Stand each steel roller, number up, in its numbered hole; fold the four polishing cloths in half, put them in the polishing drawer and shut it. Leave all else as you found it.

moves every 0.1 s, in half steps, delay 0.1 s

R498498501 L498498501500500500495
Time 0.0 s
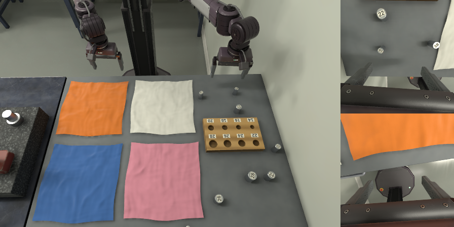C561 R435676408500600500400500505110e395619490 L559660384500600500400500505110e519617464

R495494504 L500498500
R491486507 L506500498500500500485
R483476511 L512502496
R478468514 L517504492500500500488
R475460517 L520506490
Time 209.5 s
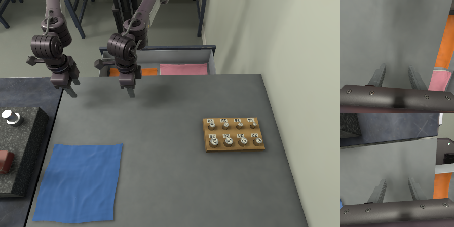C561 R410665368500600501500499600050e391613456 L466664368500600500500500600050e491615454

R478492420498502501500 L478492420
R480494426 L479492428
R482494438 L482494438
R486494453 L486494450
R488494466 L490494465
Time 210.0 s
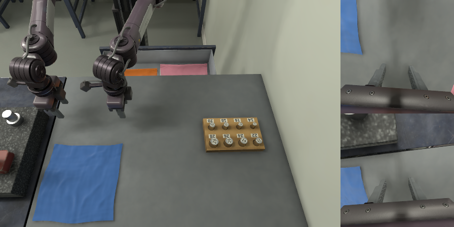C561 R404664346499600501501499600050e394601435 L459663345500600500500500600050e486603432

R491494476 L491494476
R497494490 L497496490
hold
hold
hold
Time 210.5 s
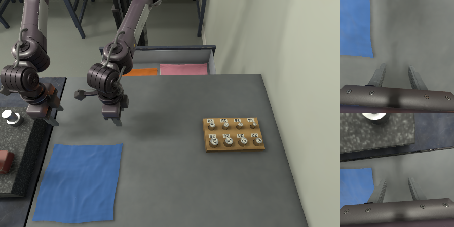C561 R402663339499600500501500600050e395595429 L458663339500600500500500600050e485597426

hold
L500498503
R498498504
R498496507
hold
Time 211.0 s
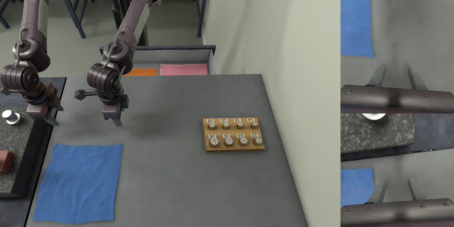C561 R402663339499600500501500600050e395595429 L458663339500600500500500600050e485597426

hold
hold
hold
B502500500
B508500500
B516500500
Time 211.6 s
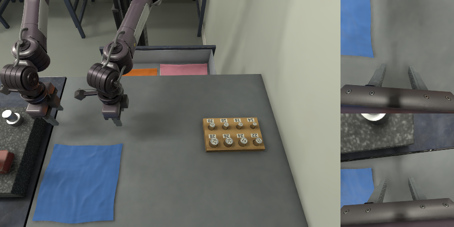C561 R402663339499600500501500600050e395595429 L458662339500600500500500600050e485597425

B524499500
B531499500
B536499500
B539499500
B539499501
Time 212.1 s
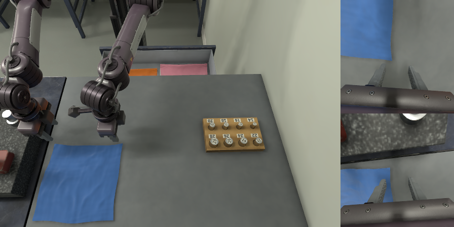C561 R401663323499600500501500600050e393594415 L456663322500600500500500600050e483596411

B537499501
B534499500
B530499500
B524500500
B517500500
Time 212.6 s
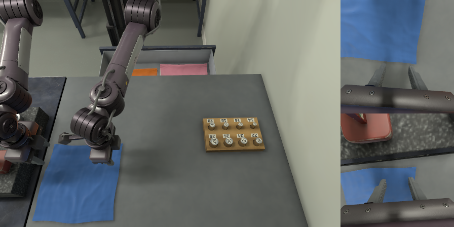C561 R400663305499600500501500600050e392595395 L455663304500600500500500600050e482597392

R501496507 B508500500
hold
hold
hold
hold
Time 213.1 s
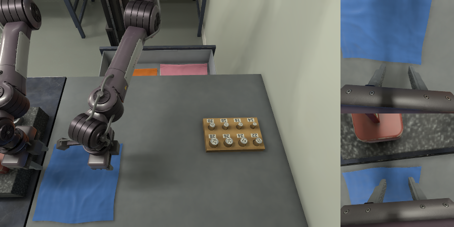C561 R399662301499600500501500600050e392596391 L455662301500600500500500600050e482597387

hold
hold
hold
hold
hold
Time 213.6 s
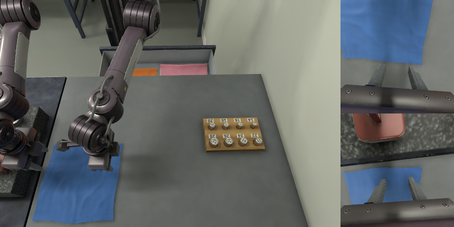C561 R399663300499600500501500600050e392595391 L455663300500600500500500600050e482597387

hold
hold
R500496503
Re499502493 L500496503e499502493
Re499510493 Le498512494
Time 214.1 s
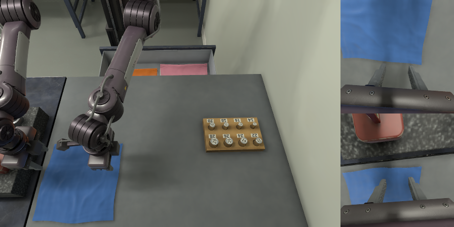C561 R399662301499600500501500600050e392595391 L455663300500600500500500600050e482597387

Re499514493 Le498516494
Re499516493 Le498516494
Re498520494 Le497520492
Re497524492 Le497522492
Re498526491 Le497526492
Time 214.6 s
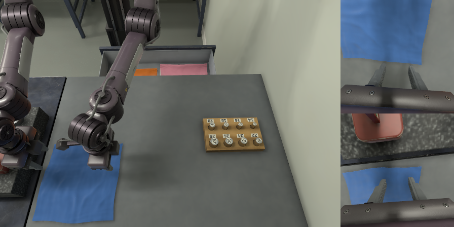C561 R399662301499600500501500600050e391602391 L455662300500600500500500600050e481603388

Re498528491 Le497528492
Re498530491 Le497530492
Re497530490 Le495530491
Re497530490 Le495530491
Re499528488 Le494528489
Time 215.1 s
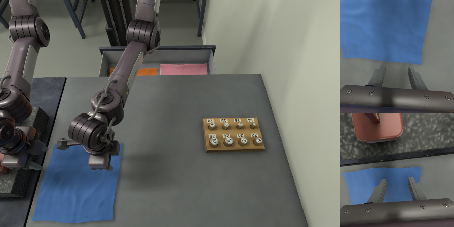C561 R399662301499600500501500600050e390612391 L455662300500600500500500600050e481614388

R500496503e499528488 Le496528488
Re497528487 Le496528488
Re497528487 Le496528488
R500498503e499526486 Le496526488
Re500526487 Le496526488
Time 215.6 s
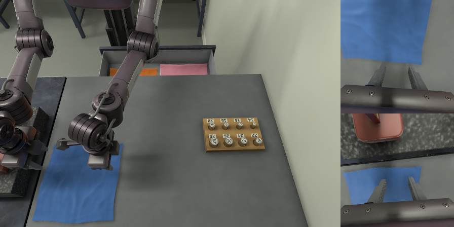C561 R399662301499600500501500600050e389622390 L455662300500600500500500600050e479624387

Re500526487 Le495524487
Re499524486 Le495524487
Re499522486 Le497522487
R500500503e500518487 Le497518487
Re501512489 Le497512490
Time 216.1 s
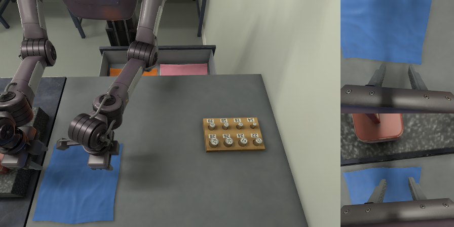C561 R399662301499600500501500600050e388631388 L455662300500600500500500600050e478632385

Re500508490 Le497508490
R501500504e501506492 Le498506491
Re502504493 L501502502
hold
L501500504
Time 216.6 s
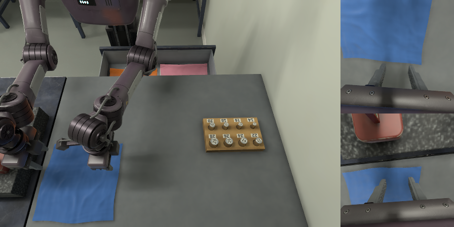C561 R399662301499600500501500600050e387635386 L455662300500600500500500600050e477636384

hold
hold
hold
R500500477 L498500478
R500500452 L494500454
R501498443499500498500 L494500444
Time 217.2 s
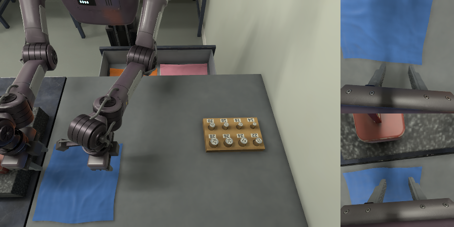C561 R399663299499600500501500600050e388633385 L454663299500600500500500600050e477635382

R502500450 L493500449
R502498473 L496498472
L499496496
R499496506
hold
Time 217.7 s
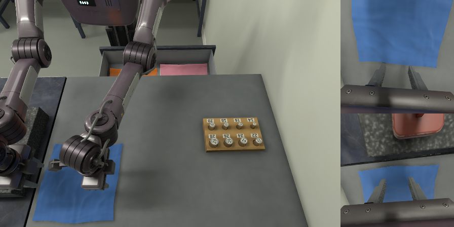C561 R400663288500600500501500600050e391621378 L453663287500600500500500600050e477623374

L501500504500502500500
hold
hold
R499504506 L501502504
R499510506 L499508506
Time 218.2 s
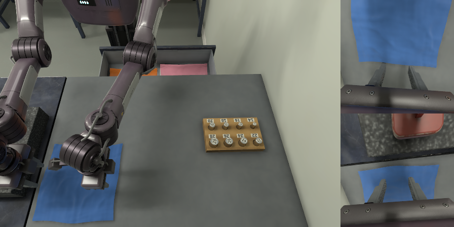C561 R400663288500600500501500600050e391621378 L453663288500600500501500600050e477623374

R499516506 L501518504
R498522504 L501524504
R498528504 L501526504
R498528504 L500526503
R497528505 L500528503
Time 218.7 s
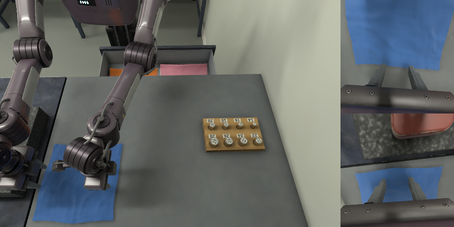C561 R399668288500600500501500600050e391622378 L453668288500600500501500600050e478624375

R497528505 L501530504
R499526506 L502526503
R499522506 L504524505
R499518506500500500500 L502516506
R499512506 L499512506
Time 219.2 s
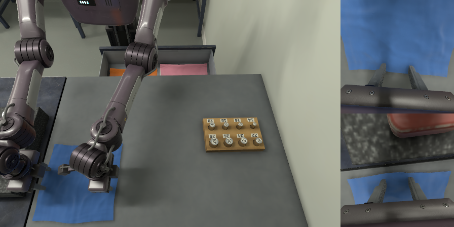C561 R399676288500600500501500600050e391623379 L453676287500600500501500600050e478625375

R499504506
L501500504
hold
hold
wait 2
L503496508
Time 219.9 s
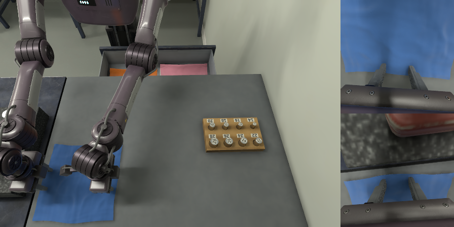C561 R399678288500600500501500600050e391623379 L453678288500600500501500600050e479625375

R499496506 L503494508
hold
hold
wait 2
R499500506 L501500504
R499502506
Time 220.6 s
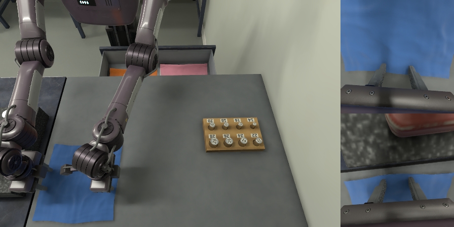C561 R399678288500600500501500600050e391623379 L453678288500600500501500600050e479626376

R499504506 L501502504
R501504504
R501504504 L501500504
R499504506
R499506506 L501502504
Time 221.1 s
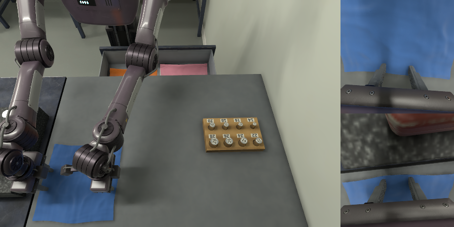C561 R399680288500600500501500600050e392623379 L453679288500600500501500600050e479626376

L501502504
L501502504
R499506506500500500496 L500502503500500500496
L500502503
hold
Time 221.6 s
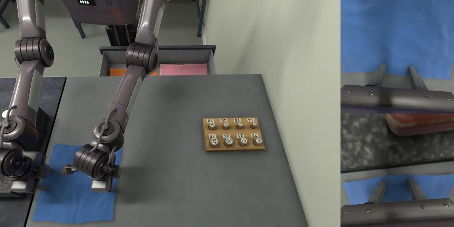C561 R399680288500600500501500600050e392623379 L453680288500600500501500600050e479626376

L501502504
L501504504
hold
hold
L501506504
R499506506500500500496 L501506504500500500496
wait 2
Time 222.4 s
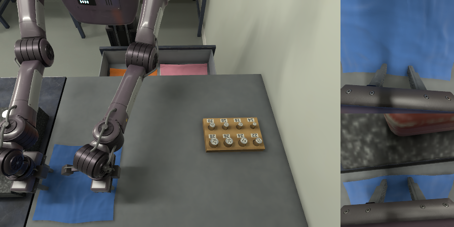C561 R399680288500600500501500600046e392623379 L453680288500600500501500600046e479626375

hold
hold
hold
R499506506502500499495 L500504503500500500495
hold
R499506506500500500495 L501506504500500500496
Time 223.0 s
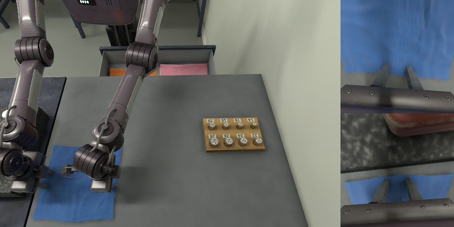C561 R399680288500600500501500600039e392623379 L453680288500600500501500600038e479626375

R499506506
L501506504500500500497
hold
R499506506500500500496 L501504504500500500497
hold
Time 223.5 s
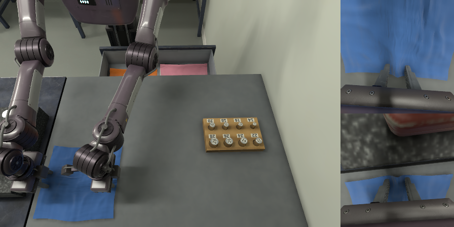C561 R399680288500600500501500600031e392623379 L453680288500600500501500600030e479626375

R499506506501500502495 L501506504500500500496
hold
R498506504500500500495 L502506503500500500495
hold
R499506506500500500496 L501506504500500500496
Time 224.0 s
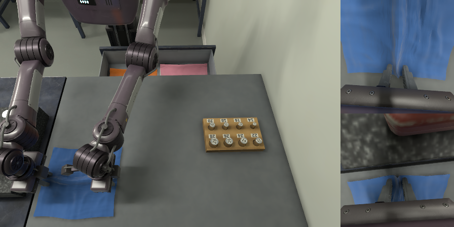C561 R399680288500600500501500600022e392623379 L453680288500600500501500600022e479626376

hold
L501506502500500500497
R499504506
R499504506502500499495 L501504504500500500497
hold
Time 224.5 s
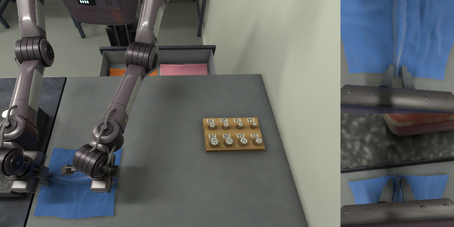C561 R399680288500600500501500600014e392623379 L453680288500600500501500600014e479625375

R498504504500500500493 L501506504500500500493
R498506504500500500493 L501506504500500500493
L501506504500500500495
hold
R499506506
hold
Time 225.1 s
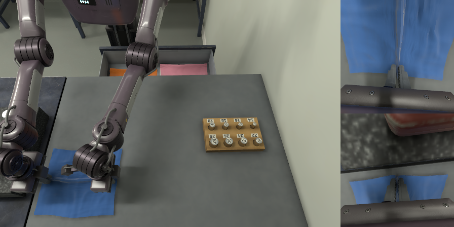C561 R399680288500600500501500600005e392622378 L453680288500600499501501600005e479626375

hold
hold
hold
R499508506
hold
hold
hold
R499506506
hold
hold
R499508506
hold
hold
R499506506
hold
hold
R499508506
hold
hold
hold
R499506506
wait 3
R499508506
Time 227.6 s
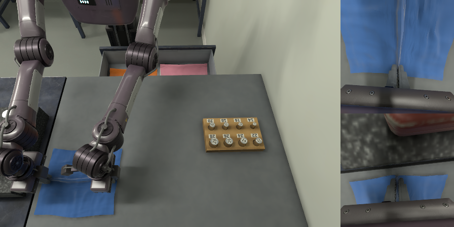C561 R399680288500600500501500600005e392623378 L453680288500600499501501600002e479626375

hold
hold
hold
R499506506
hold
hold
R499508506
hold
hold
hold
R499506506
hold
hold
R499508506
hold
hold
hold
R499506506
L501508504
hold
L501506504
R499508506
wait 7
R500498503500500500500
hold
R500500503500500500495
hold
R501498504
hold
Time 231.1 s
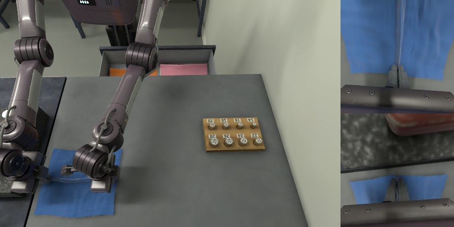C561 R399680288500600500501500600004e392622378 L453680288500600500501500600002e479626375

hold
hold
hold
R498498504500500500510
hold
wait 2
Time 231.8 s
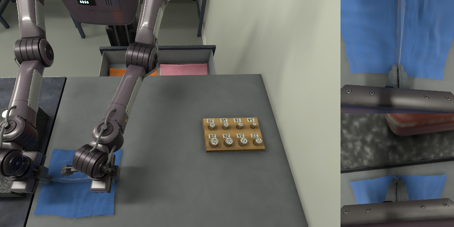C561 R399680288500600500501500600003e392623378 L453680288500600500501500600002e479626375

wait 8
R501500504500500500488
hold
hold
hold
hold
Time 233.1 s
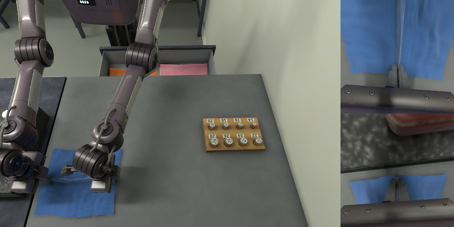C561 R399680288500600500501500600003e392622378 L453680288500600500501500600002e479626375

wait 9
R500498503 L501504504
R500490503e501478494 L501494504e501480494
R501476504e501468494 L501482504e501466494
R499462506e500456497 L502466506e499454493
R499452508e501448494 L501454507e498448494
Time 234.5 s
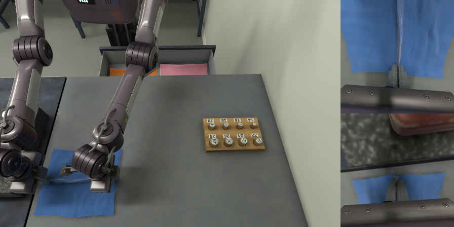C561 R399677288500600501501499600002e392620378 L453678288500600500501500600002e479623375

R499444508e501446494 L501444507500500500500e498444494
R499448506e501446494 L501446507e498444491
R498456504e499446493 L501454504e499446493
R499460506e502446493 L502460503e499448493
R499458506e502446493 L501460504e499448493
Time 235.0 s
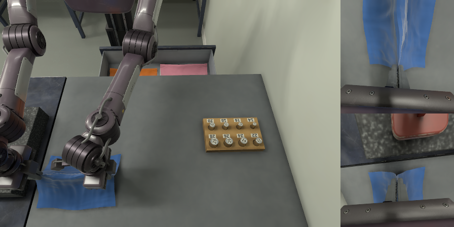C561 R399664288500600500501500600002e391609379 L453665288500600500501500600002e479612376

R499460506e501448494 L501460504e499448493
R499458506e501448494 L501460504e499448493
R499460506e501448494 L501462504e499448493
R499460506e501448494 L501460504e499448493
R499460506e501448494 L499458506e499448493
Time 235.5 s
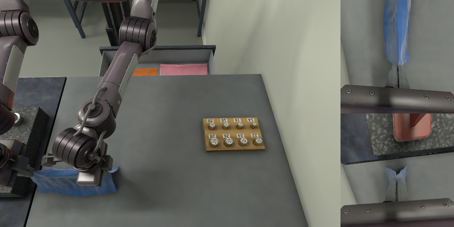C561 R399653288500600500501500600002e392598379 L453654288500600500501500600002e479601376

R499460506e501448494 L499460506e499448493
R498460507e502448493 L502460506e499448493
R498460507e502446493 L502460506e499448493
R501458507e502446493 L502458506e499448493
R499458506e499446493 L501460504e499446493
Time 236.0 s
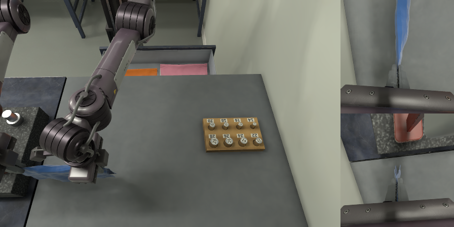C561 R399643288500600500501500600002e392587379 L453643288500600500501500600002e479590376

R499466506e499446493 L501466504e501446492
R499478506e502452493 L499476506e501454492
R501488507e502470493 Le499470493
hold
hold
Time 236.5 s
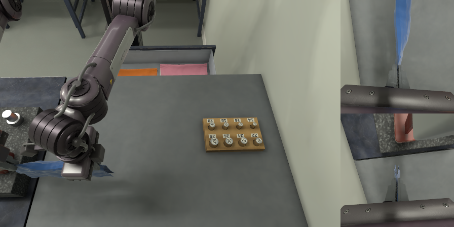C561 R399635288500600500501500600002e392578379 L453636288500600500501500600002e479581376

hold
hold
L502496506
B498500500
B489500500
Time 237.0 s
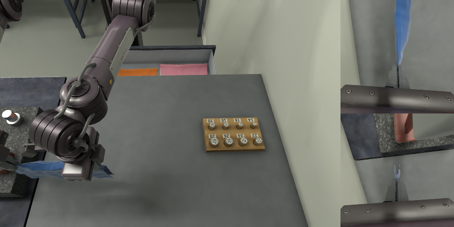C561 R399635288500600500501500600002e392578379 L453636288500600500501500600002e479582376

B474501500
B460501500
B450501500
B445501500
R495494514498500501500 L500494513 B447502500
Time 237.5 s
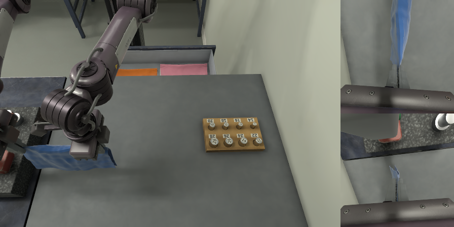C561 R401636303500600501501499600002e393580396 L455636303500600500501500600002e480583393

L501500502 B455502501
B468501501
L501508489 B484500500
R500506490 L499506488
hold
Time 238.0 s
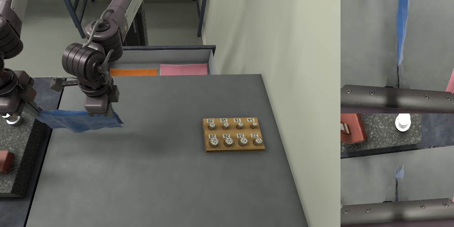C561 R402635327500600500501500600002e395578416 L457635327500600500501500600002e482581413

hold
L501492512
hold
hold
hold
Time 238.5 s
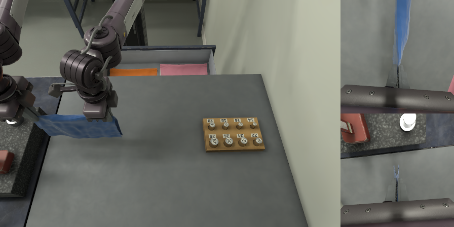C561 R402636324500600501501499600002e395579416 L456637324500600500501500600002e482582413

hold
hold
hold
R502498516 L504498515
R505498526 L505500526
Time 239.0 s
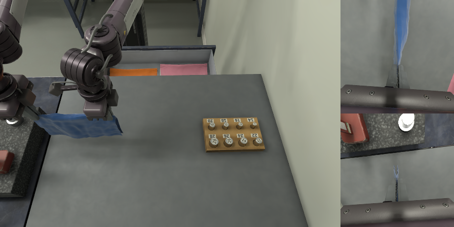C561 R402636325500600500501500600002e395578416 L457636325500600500501500600002e482581413

R507502535 L510502535
R508504539 L511504540
R511508547 L514508547
R516508553 L516508553
R517510560 L518508559
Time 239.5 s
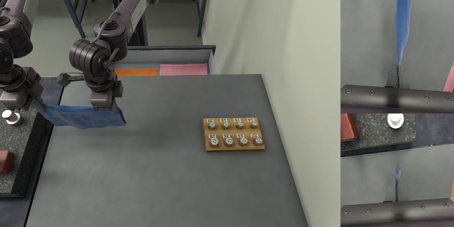C561 R405637333500600500501500600002e394590423 L459638334500600500501500600002e483593421

R518510565 L519510564
R518510565 L521510565
R518510565 L519510564
R518512562 L518510562
R518512562 L519512564
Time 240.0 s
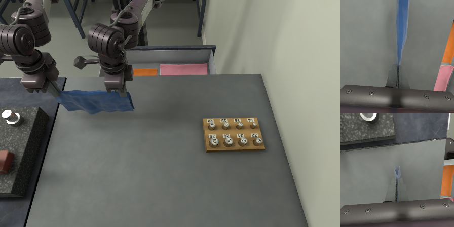C561 R410640350500600500501500600002e392604437 L465641350500600500501500600002e485606436

R518510562 L519512564500498500500
R519510564 L519510564
R519512564500498500500 L519510564
R519512564 L519510564
R519510564 L519510564
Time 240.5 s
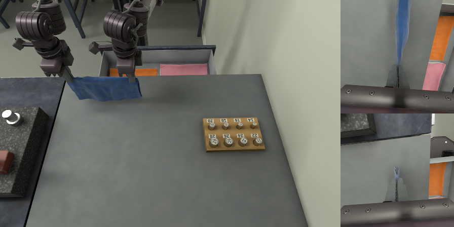C561 R416644367500600500500500600002e388612449 L470644367500600499500501600002e486614453

R518510562 L519512564
R518512562 L518512562
R519512564 L518510562
R519512564 L519510564
R518512562 L519512564
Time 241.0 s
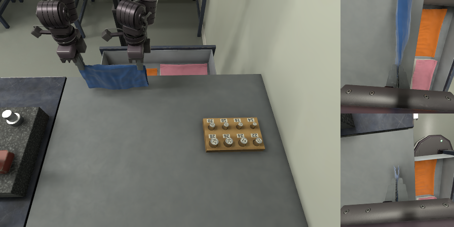C561 R421647385500600500500500600002e383616461 L475647385500600499500501600002e488618470

R517514563 L517514563
R515518562 L515518562
R514524560 L514522560
R512528557 L512528557
R510538548 L509540547
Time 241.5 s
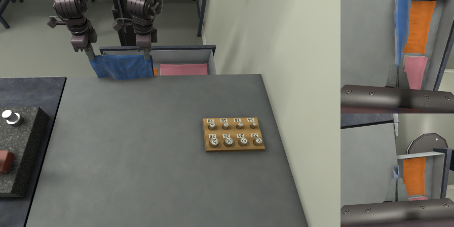C561 R426652401500600500500500600002e377618472 L480652402500600500500500600002e491618488

R507550535 L507552535
R504560518 L505560519
R502562506 L502562506
R501560502 L501560502
R501556502 L500554500
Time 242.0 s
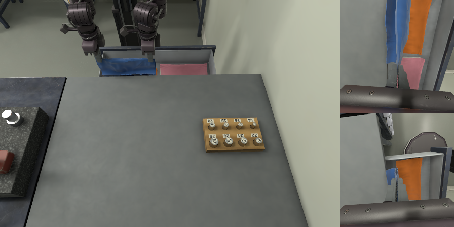C561 R428665409500600500500500600002e378619481 L482665409500600500500500600002e497616497

R500546503 L500546503
R498536504 L498536504
R497528502 L500528503
R498520501 L498518501
L498508501
